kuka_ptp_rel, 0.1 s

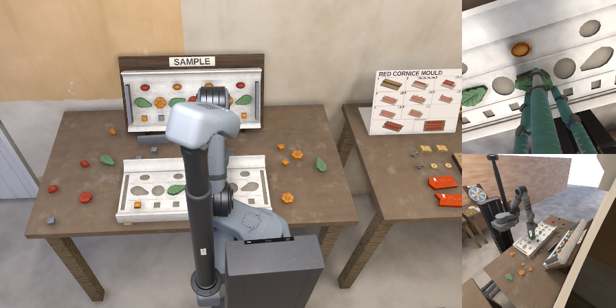R joints -56 61 29 137 -4 16 -33, 404 112 71, -1 0 -100, 42 -91 0, 49. Torso joints 822. Base. Camera -488 156 1314, 64 -7 -76, -9 -100 2

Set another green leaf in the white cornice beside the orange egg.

PTP_REL {A1 -0.04, A2 -0.10, A3 0.30, A4 -0.07, A5 0.13, A6 -0.23, A7 0.13}
GRIP(40.7)
